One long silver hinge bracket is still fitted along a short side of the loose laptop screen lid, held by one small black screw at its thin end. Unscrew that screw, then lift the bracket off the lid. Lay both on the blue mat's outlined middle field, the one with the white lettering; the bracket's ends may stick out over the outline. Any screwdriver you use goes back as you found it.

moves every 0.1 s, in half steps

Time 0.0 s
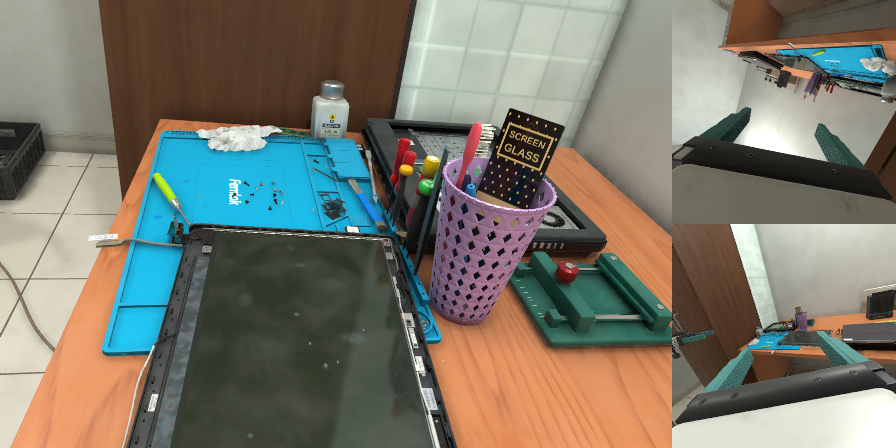C533 R366522274583507555555499417110e281435255 L396532423572507431568510573110e342442450

R497498501 L497498501500500500490
L510498492508500495500
L530500481521500489470
L557500467535500481500
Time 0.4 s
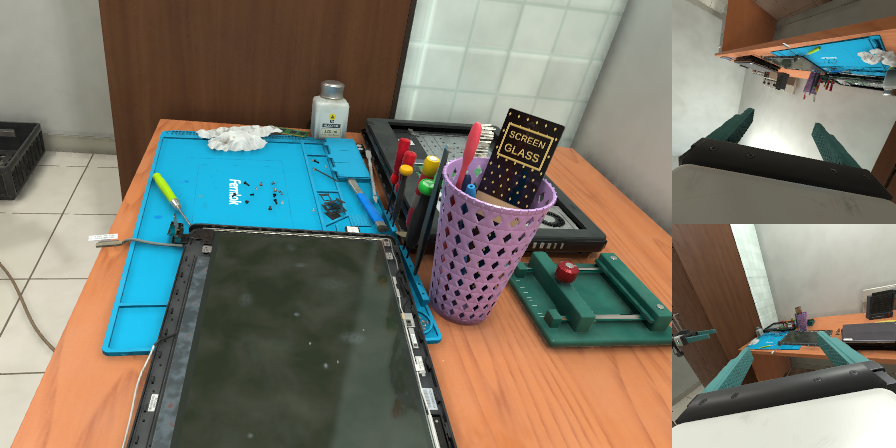C533 R366521275583507555555499417110e281435255 L401532420573510432568499573089e343441448

L580500457549500473461
L592502453556500469500
L595504455558500470480
L594504461560502471500
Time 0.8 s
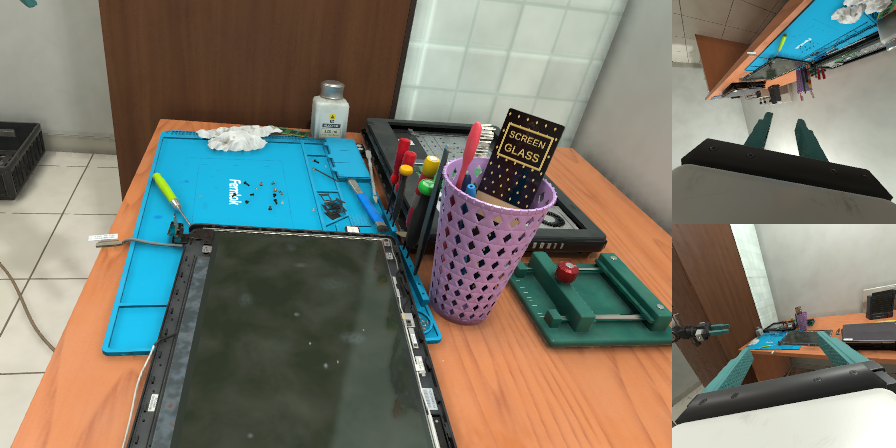C533 R366521275583507555555499417110e281435255 L422533410576521438564454562041e349436438

L595504464562504472481
L592506467562504475500
L591506469562506475496
L592506472564508476500
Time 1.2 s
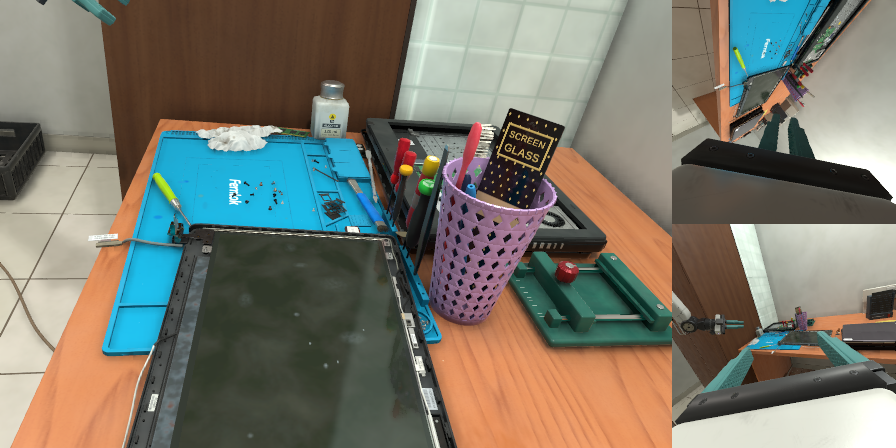C533 R366521274583507555555499417110e281435255 L443535403578533446553420529017e355433427

L591506473563508477500
L589506477564510480500
L587506480563510482500
L587506480564512483500
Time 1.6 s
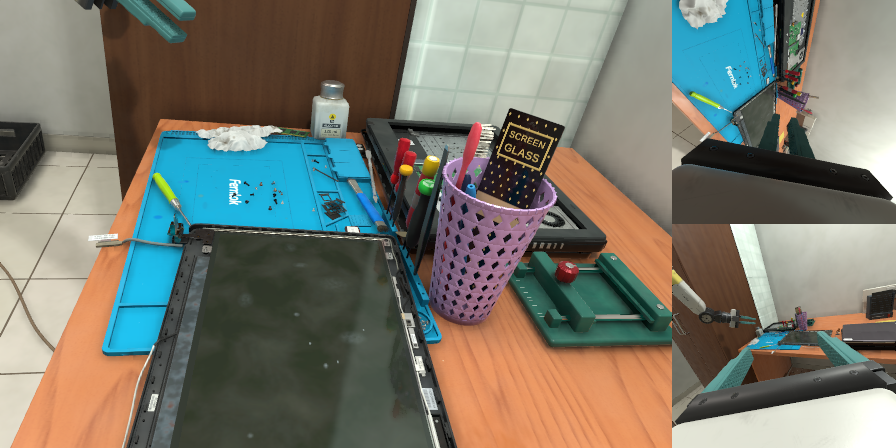C533 R366521275583507555555499417110e281435255 L463537398579544458541410484017e362433416

L586508482565514486500
L584506485564516487500
L583504487563518489500e534520452
L583504487565520490500e535524454
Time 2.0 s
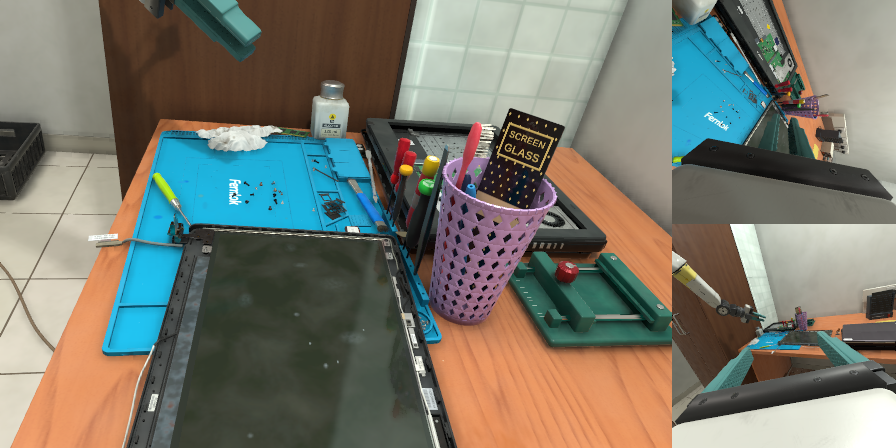C533 R366521275583507555555499417110e281435255 L482539394579554470527426439017e369436406

L581504490563520492500
L579504489564522494500
L576504490563524496500
L573502491559524499500e538544453
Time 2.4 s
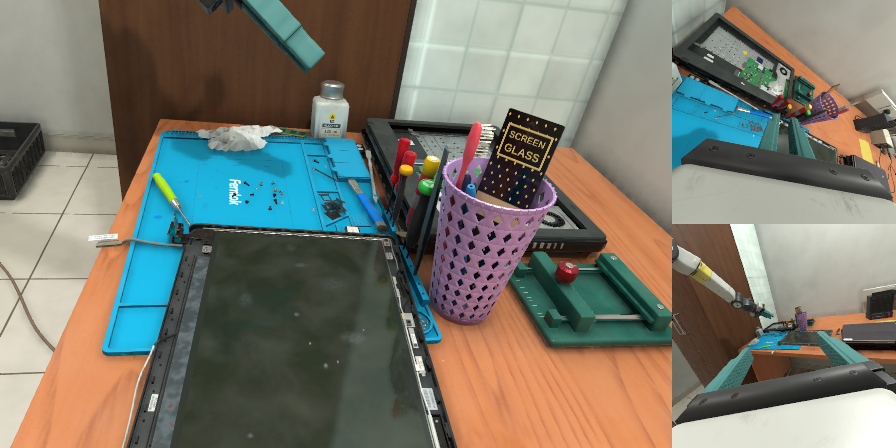C533 R366521274583507555555499417110e281435255 L499540391576562483510462408017e377442396

L570504496556522501500e540552426
L564510494547520500500e541560413
R497500498 L552522492532514501500e538566434
L542534497519506500500e533568461
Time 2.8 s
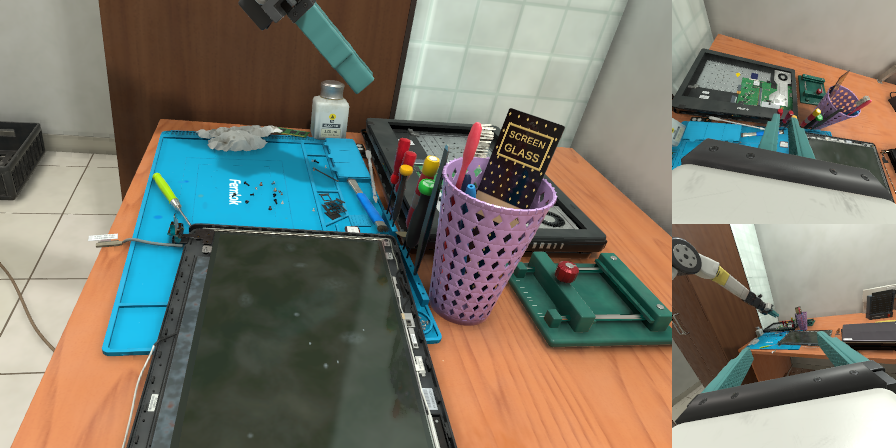C533 R366522274583507555555499417110e281435255 L512544390574567492498491400017e385454382

R497498501 L535544500
L529546499503500499500
L521536501
L511522497
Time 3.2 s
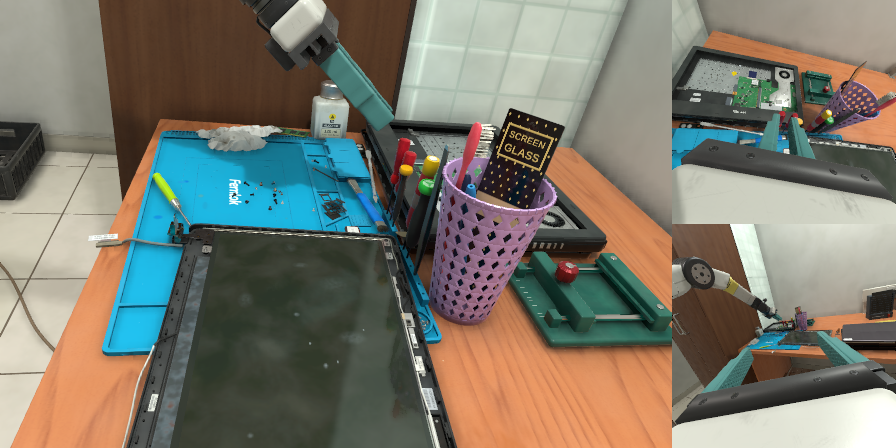C533 R366522274583507555555499417110e281435255 L519553389574567493497493400017e390467379

L502508501
hold
hold
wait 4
L496496500
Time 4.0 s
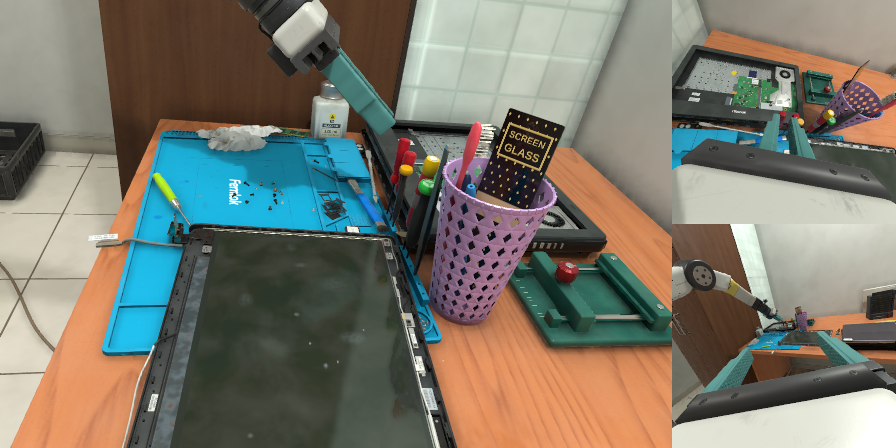C533 R366521274583507555555499417110e281435255 L519554389574567493497493400017e391469379

L494494499
hold
hold
L496498502
hold
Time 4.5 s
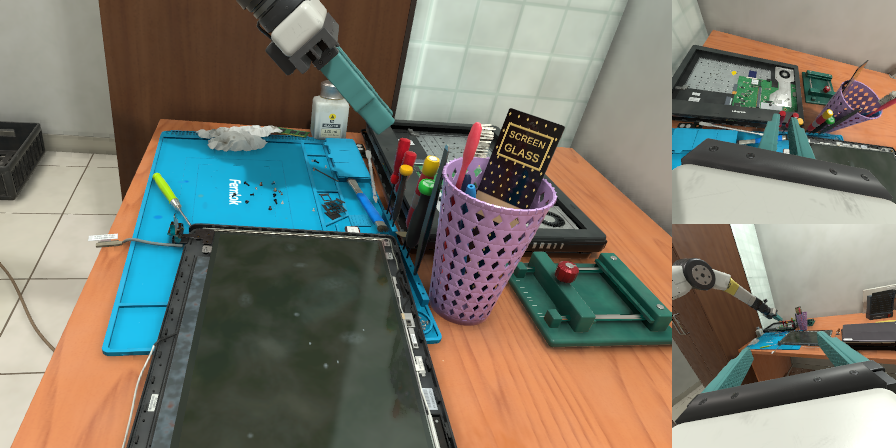C533 R366521274583507555555499417110e281435255 L518554389574567493497493400017e391468379

L500502500
L504506500
L512514500
L515520502
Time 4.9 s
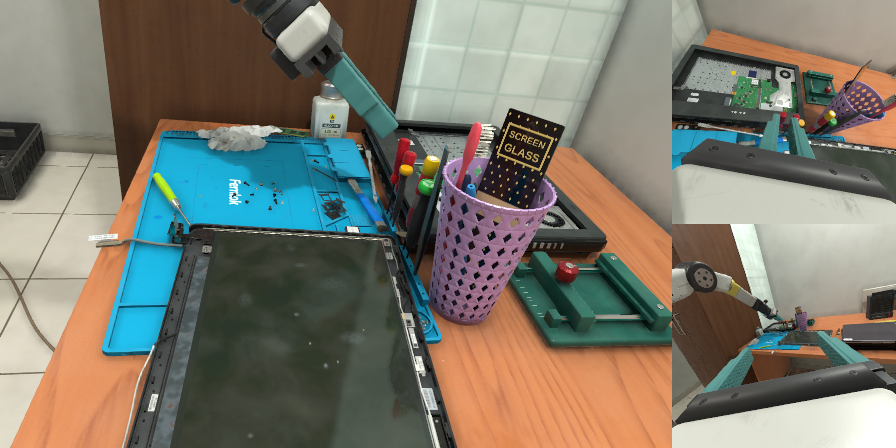C533 R366521274583507555555499417110e281435255 L520556389574567493497493400017e392472379

L515518502501500498500
L513514501
L512512500
L513510498
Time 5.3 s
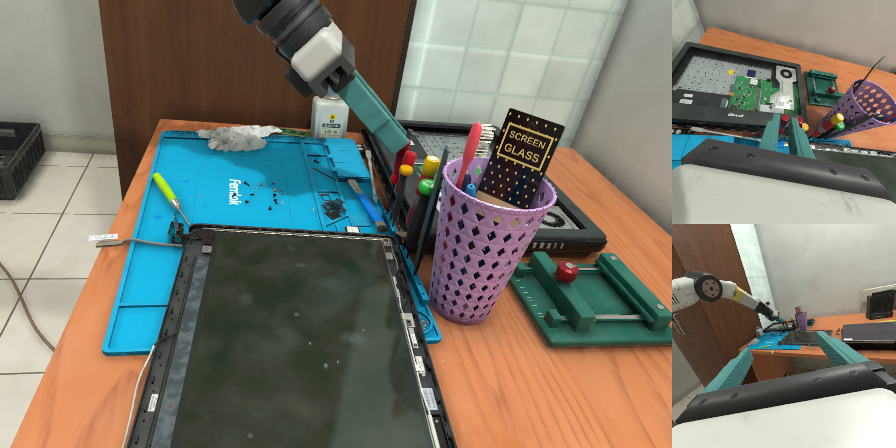C533 R366521274583507555555499417110e281435255 L524560389574567493497493400017e394479379

L508508498
L505506499
hold
hold
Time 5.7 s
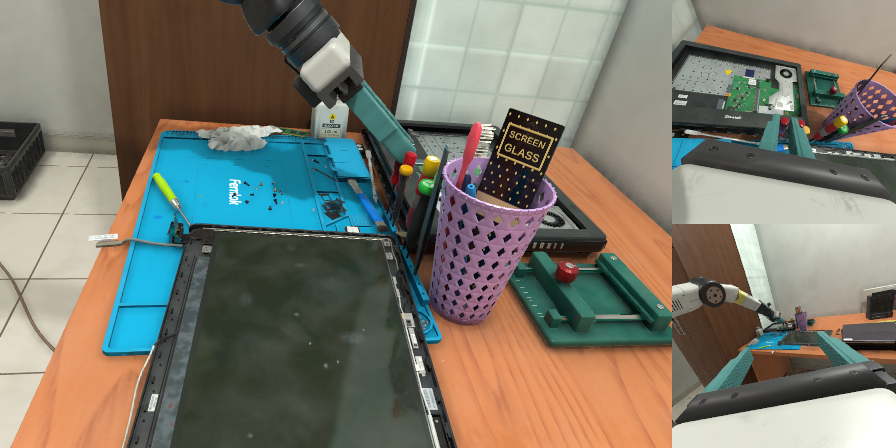C533 R366521274583507555555499417110e281435255 L526562389574567493497493400017e394484379

L497498501498500499483
hold
hold
hold
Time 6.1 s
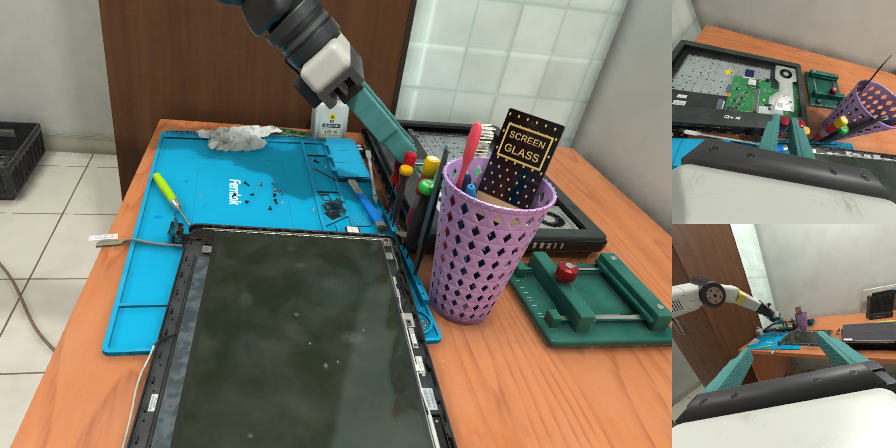C533 R366521274583507555555499417110e281435255 L526562389574566493497493400017e395484379

hold
hold
hold
hold
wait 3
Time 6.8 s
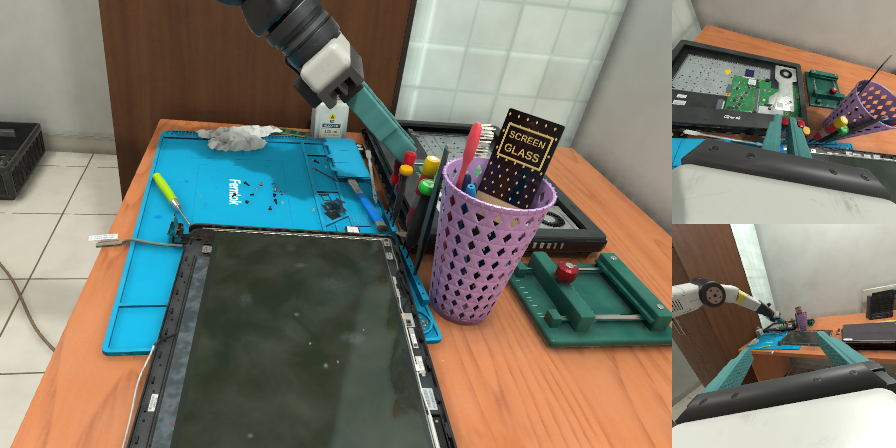C533 R366521274583507555555499417110e281435255 L526562389574566493497493400012e395484379

L497494501
L497492501
L497486501
L496482502
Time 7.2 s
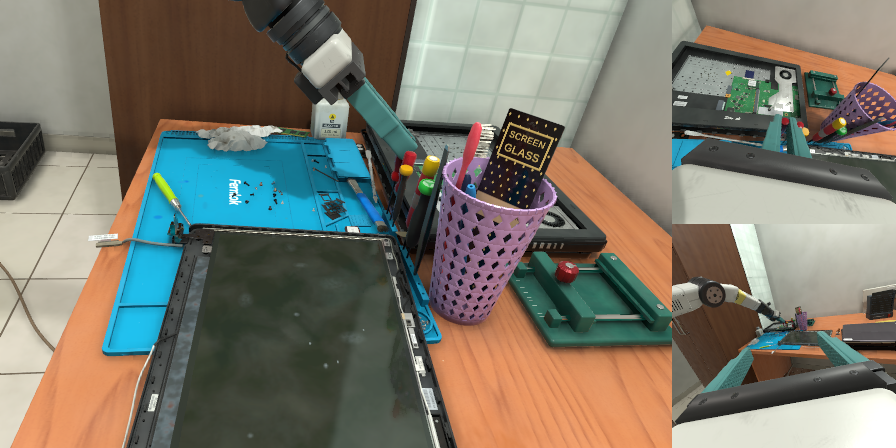C533 R366521274583507555555499417110e281435255 L527560389574567493497492400012e394484379

L498482503
L498482503
L497478501
L496480500
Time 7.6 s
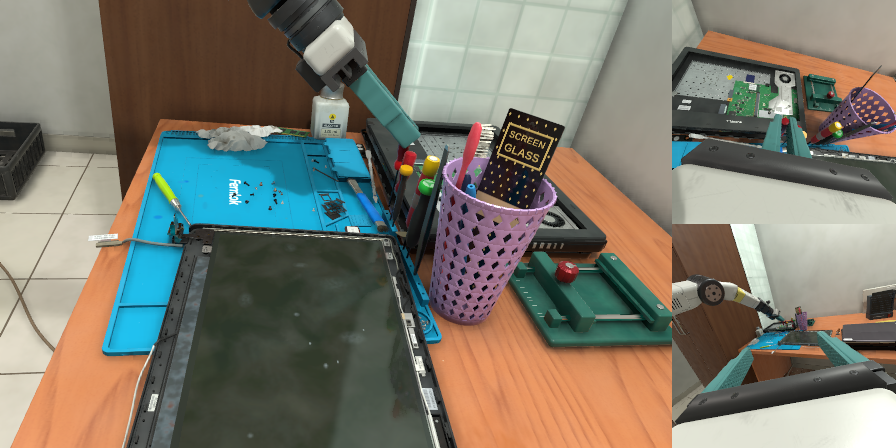C533 R366521274583507555555499417110e281435255 L527557390574566493497493400012e394482379

L497484501
L496488500501500498500
L488490497504500498500
L475492494505500496500
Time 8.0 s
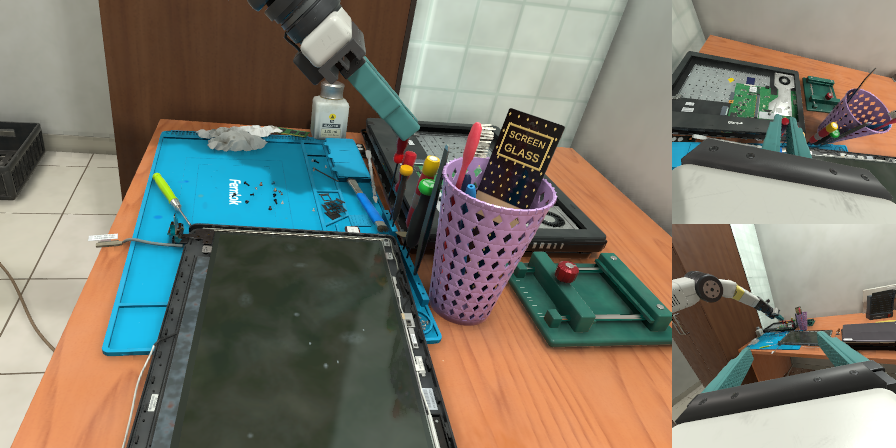C533 R366521274583507555555499417110e281435255 L526555389575566494497494400012e394479378

L466494486509500494500
L461496479509498494500
L471498466507498497500
L484500457e497490475
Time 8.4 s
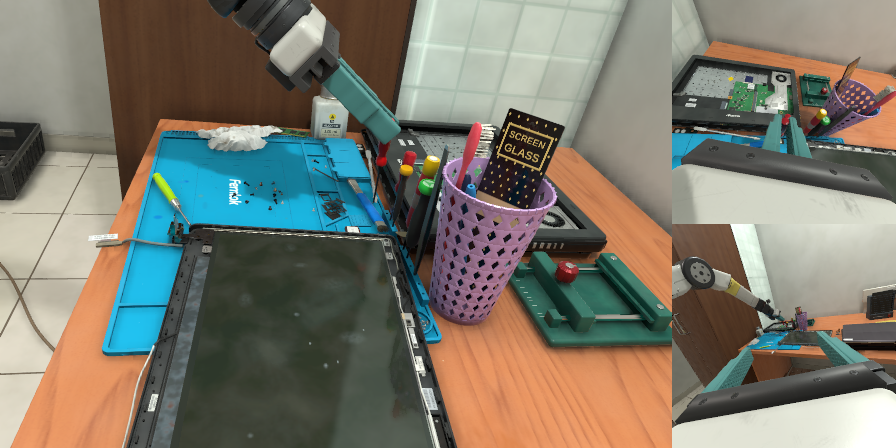C533 R365521274583507555555499417110e281435255 L520555383578563498498500400012e391468379

L494500452e499504460
L497500451501502498500e499512452
L500502458e500520451
L504504470e503528457
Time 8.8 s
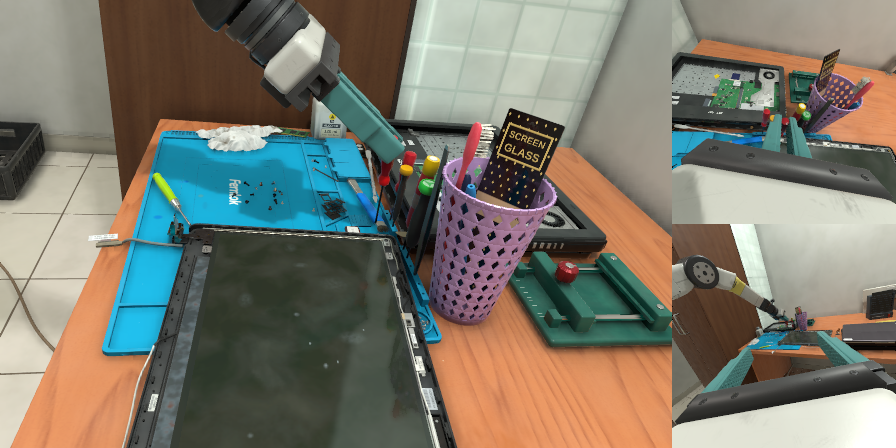C533 R366522274583507555555499417110e281435255 L520555374578563498497500400012e390469371

L511508486e505536468
L514510497
L510508499
L506504501
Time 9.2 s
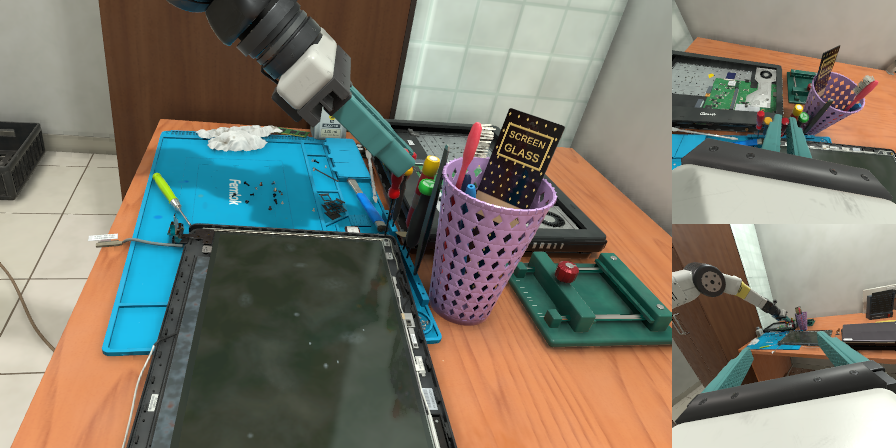C533 R366521274583507555555499417110e281435255 L524558372578563498497500400012e391475366

L502500501
hold
hold
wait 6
L495498504
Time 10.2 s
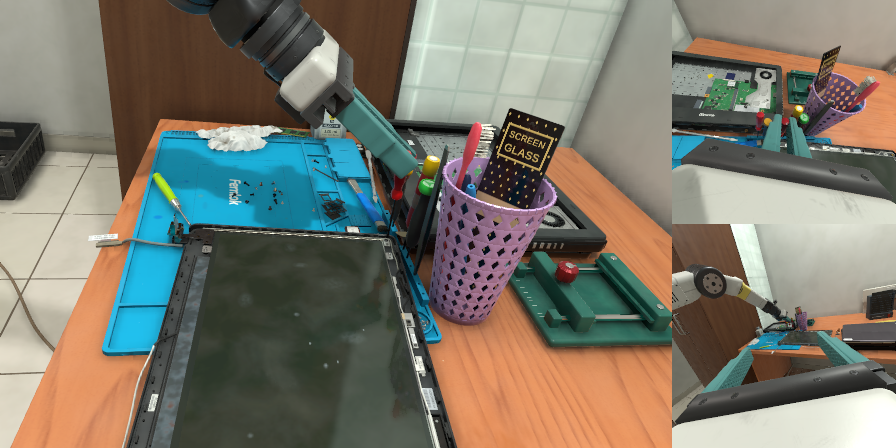C533 R366521274583507555555499417110e281435255 L524558372578563498497500400012e392477366

hold
hold
hold
L496498500500514500500
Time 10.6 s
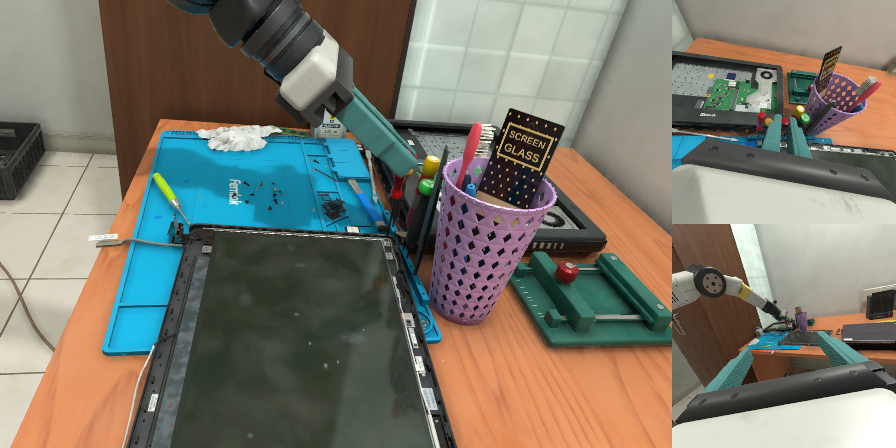C533 R366521274583507555555499417110e281435255 L524558373578563498497500400012e392476366

L496496500499530502500
L498494499499546502500
L499494495500558500500
L497496498498554499500
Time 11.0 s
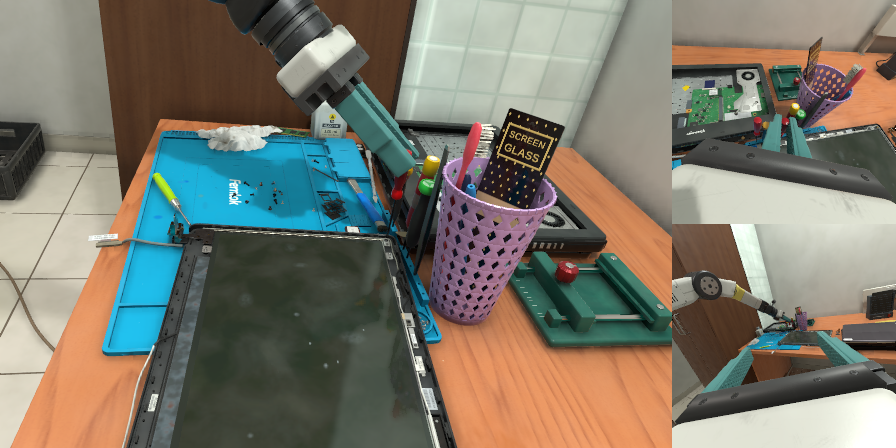C533 R365521274583507555555499417110e281435255 L524558372573564475466501406012e394479381

L496496500498540499500
L495496501498522499500
hold
hold
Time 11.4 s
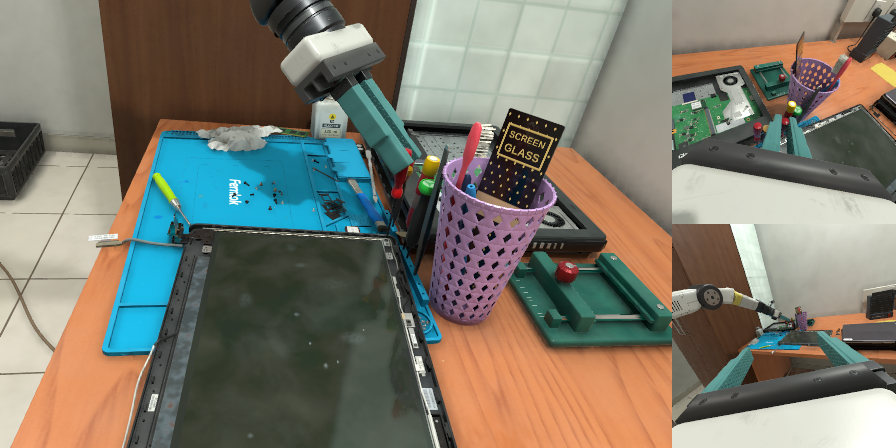C533 R366521274583507555555499417110e281435255 L524558372567563460449500414012e395487388

hold
hold
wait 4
L496496495
hold
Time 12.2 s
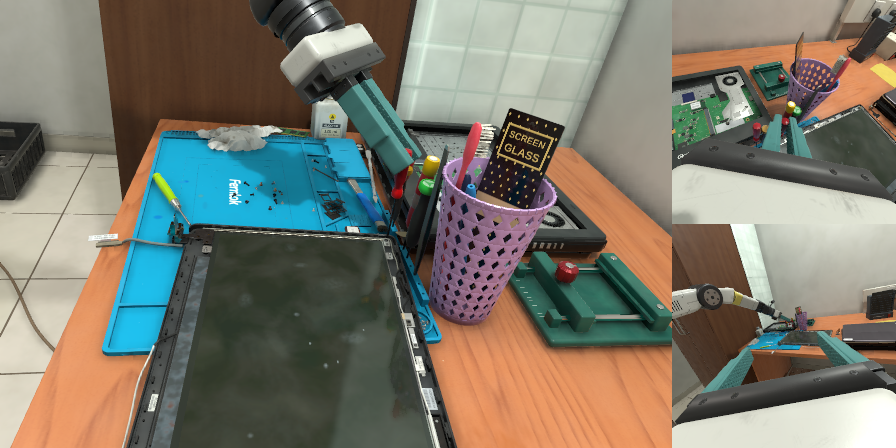C533 R366521274583507555555499417110e281435255 L524558372567563460449500414012e395487388

hold
hold
L494506499501502498500
L496514500501500498500
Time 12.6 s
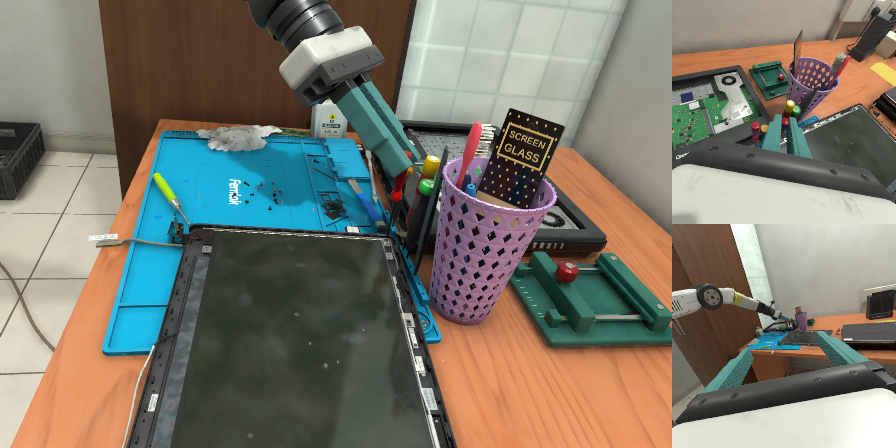C533 R366521274583507555555499417110e281435255 L524559371567563460449500414012e395487388

L496510502498484499500
L496502502500468500500
L496504500502462501500
L493504503500462500500
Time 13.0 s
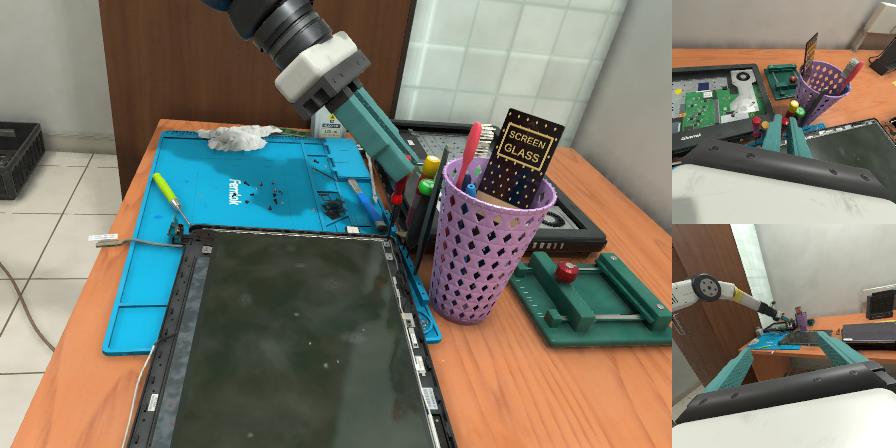C533 R366521274583507555555499417110e281435255 L524559372575562477470501405012e394480383

L493504503499462502500
L493506503499462502500
L493506503499462502500
L493508503499460502500
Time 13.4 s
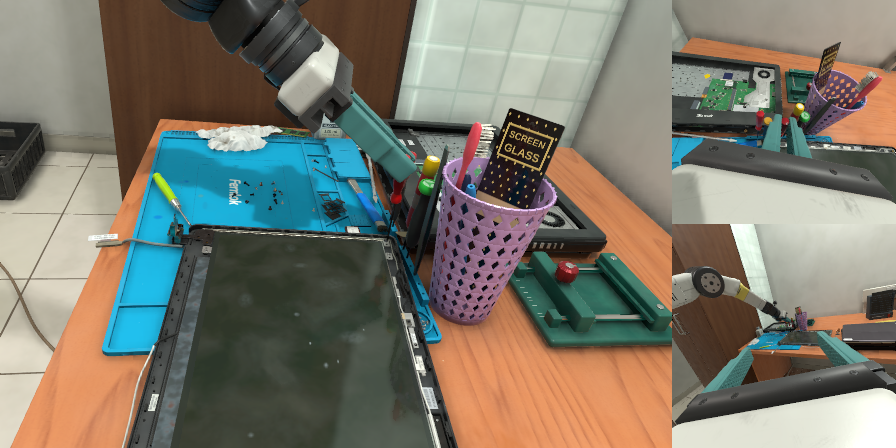C533 R365521274583507555555499417110e281435255 L524559373578562498498500400012e392476370

L493508503499460502500
L492506502500460500500
L493504503500460500500
L496504500502460501500
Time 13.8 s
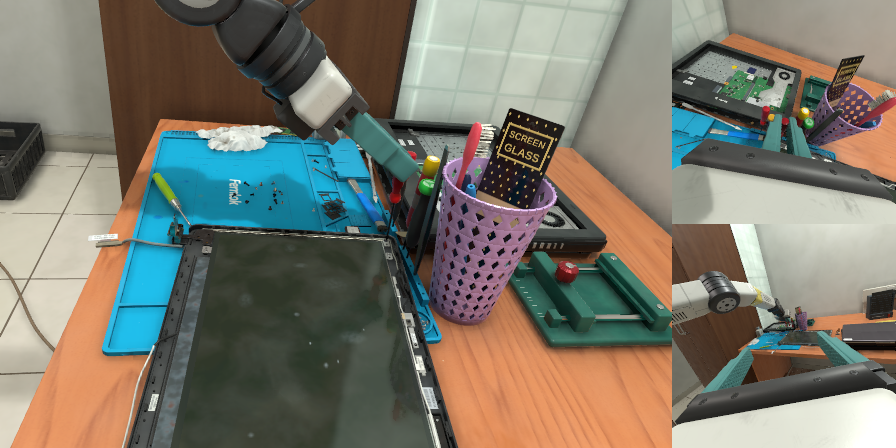C533 R366522274583507555555500417110e281435255 L524559373575563520527499404011e389490348

L496502500502460501500
L496502500501464498500
L495494501501476498500
L495488501
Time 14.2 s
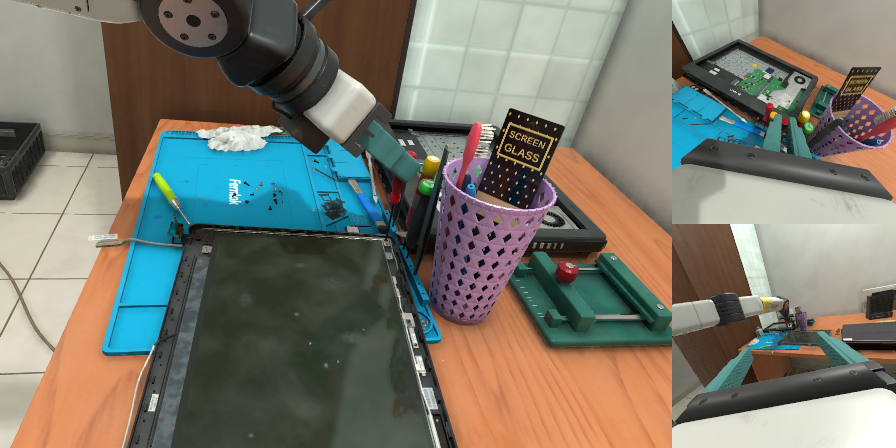C533 R365522274583507555555499417110e281435255 L524559373569562537547500412011e389505347

L495488501
hold
L497496501
L497496501
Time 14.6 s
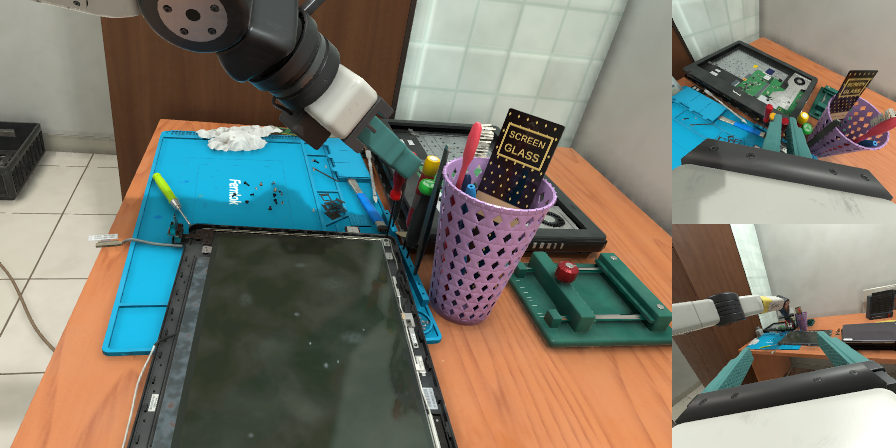C533 R365521274583507555555499417110e281435255 L524558373569562537547500412011e389504347

hold
hold
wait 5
L495498504
hold
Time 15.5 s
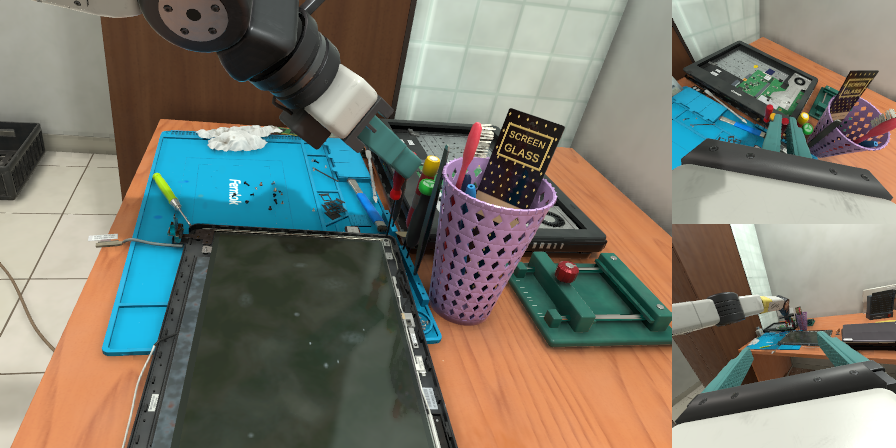C533 R366521274583507555555499417110e281435255 L523558373569562537547500412011e389504347

hold
hold
L497494501498516499500
L497494501498534499500
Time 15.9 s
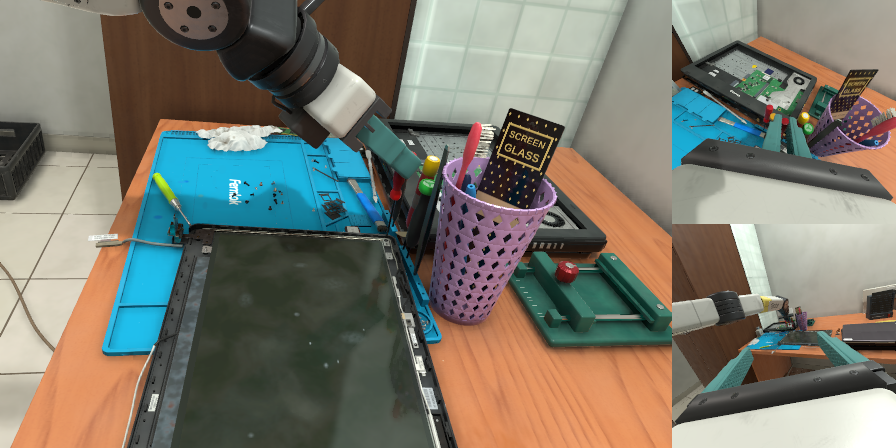C533 R366522274583507555555500417110e281435255 L524558373571562533543500410011e388502345

L496498500498540499500
L496500500500538500500e510426537
L497500501499538502500e516428566
L496500500499540502500
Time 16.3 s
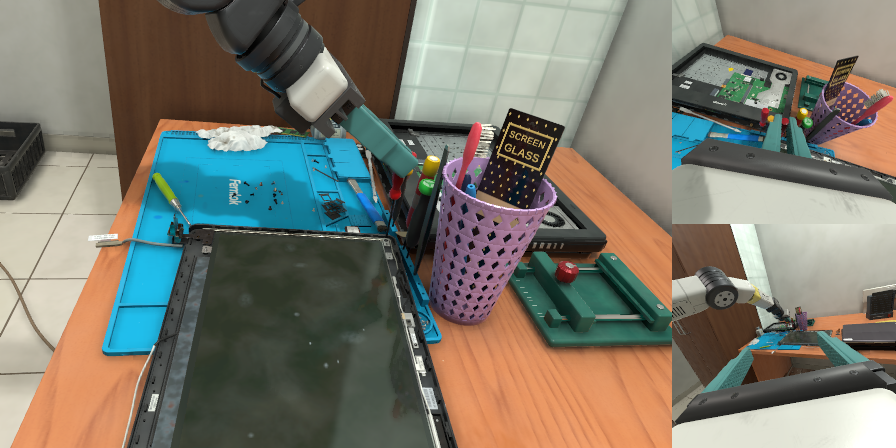C533 R365521274583507555555499417110e281435255 L524558373577562512516499401011e389484352

L497496498500542500500
L498494496500544500500
L498496496500548500500
L498496496500554500500
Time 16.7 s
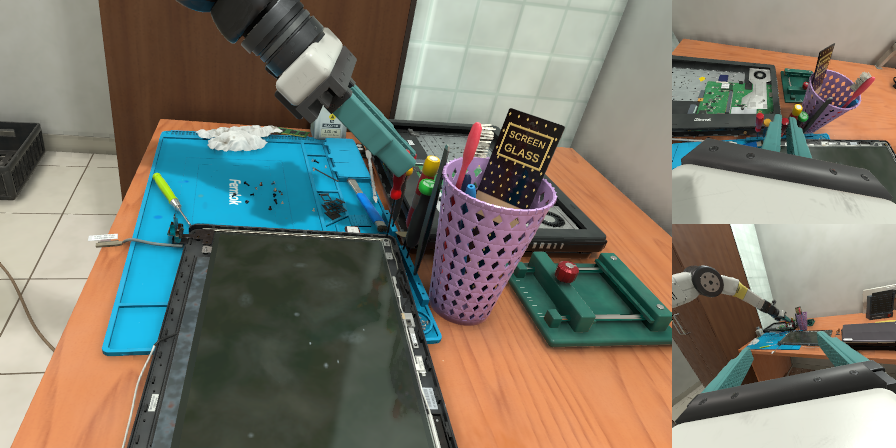C533 R365521274583507555555499417110e281435255 L524558372577562487484499401011e392476374

L497496498500552500500
L494500499500544500500
L494500499500532500500
L494500499500522500500
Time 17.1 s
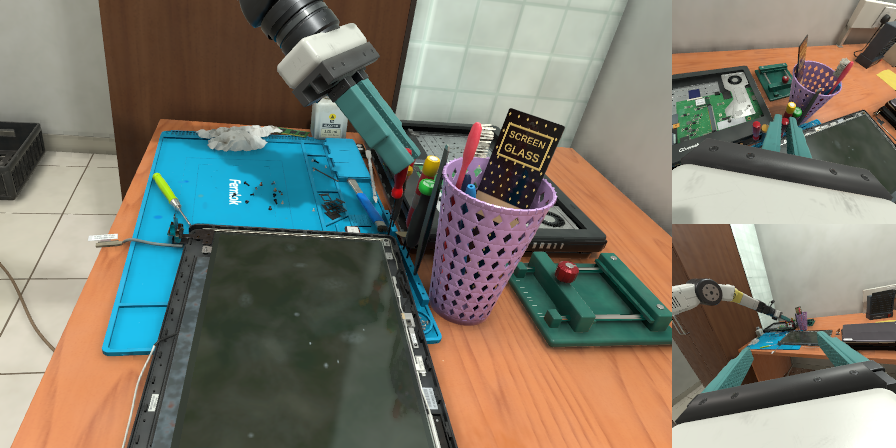C533 R366521274583507555555499417110e281435255 L524557372569562463453500412011e395484385

L495500501500512500500
hold
L496498500
hold
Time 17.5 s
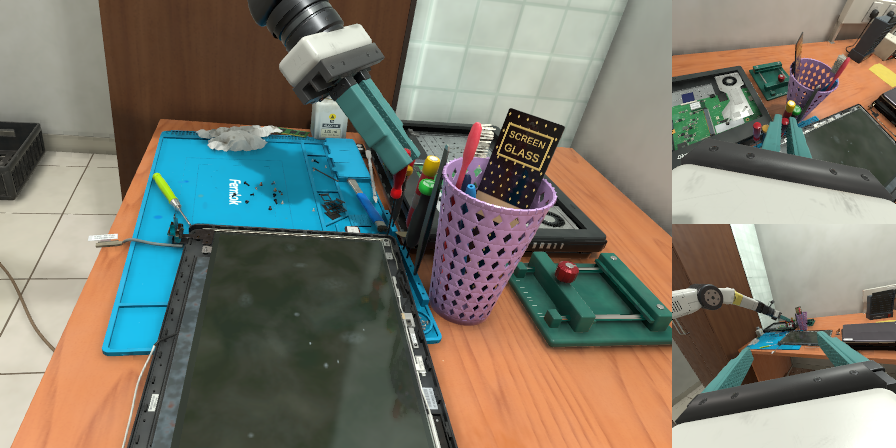C533 R366521275583507555555499417110e281435255 L524558372567563460449499414011e395487387

hold
hold
L496506500
L496514500500498500500
L497510501500484500500
